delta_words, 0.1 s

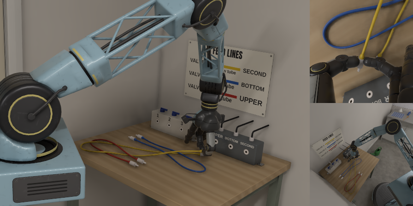R 222 590 1449, -2 100 5, -24 -5 97, 6, tips 0 -16 157, 30 108 170, 0 14 159, -30 108 170. Base. Camera 629, 2 27 96, 100 -6 0

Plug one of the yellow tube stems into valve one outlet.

R right 0 tipaway 0 close 6t500515491i500496503m500474483r500496503 B500500500
